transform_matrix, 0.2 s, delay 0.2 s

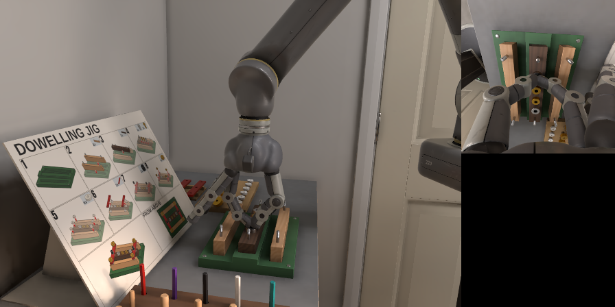R 552 -38 938, 1 0 -100, 92 -40 1, 0, tips 0 -11 174, 30 112 167, 0 5 175, -30 107 170. Base. Camera 743 673 1243, -20 -95 -23, -98 20 2
matrix: 0.398 0.917 0.007 0.552 0.918 -0.398 0.003 -0.038 0.006 0.005 -1.000 0.938; gripper: 0.000; thumb: 0.000 -0.011 0.174; index: 0.030 0.112 0.167; middle: 0.000 0.005 0.175; ring: -0.030 0.107 0.170
base: 0.000 0.000 0.000

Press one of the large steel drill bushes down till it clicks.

matrix: 0.397 0.918 0.001 0.551 0.918 -0.397 0.001 -0.039 0.002 0.001 -1.000 0.935; thumb: 0.000 0.025 0.151; index: 0.030 0.108 0.170; middle: 0.000 -0.044 0.137; ring: -0.030 0.098 0.175
base: 0.000 0.000 -0.001
